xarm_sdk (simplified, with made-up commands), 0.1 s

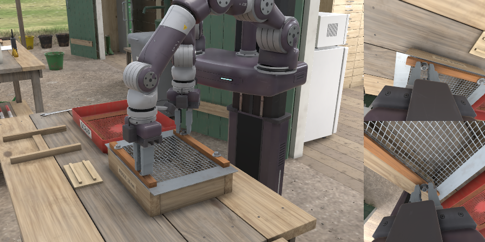R 317 43 105, 1 1 -100, 59 -81 0, 21. L 570 158 106, 1 0 -100, -17 -99 0, 21. Base. Camera 1098 819 532, -66 -67 -34, -71 71 0
right.set_servo_cartesian([316.7, 43.1, 105.2, 180.0, -0.6, 36.2])
right.set_gripper_position(191)
left.set_servo_cartesian([570.5, 158.1, 105.9, -179.9, -0.8, -9.5])
left.set_gripper_position(191)
base.move(0.0, 0.0, 0.0)

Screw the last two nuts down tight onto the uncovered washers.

right.set_servo_cartesian([316.2, 42.6, 104.6, 179.5, -0.4, 66.2])
left.set_servo_cartesian([569.8, 158.3, 105.1, -180.2, -0.4, 20.0])
base.move(-0.1, 0.0, 0.0)
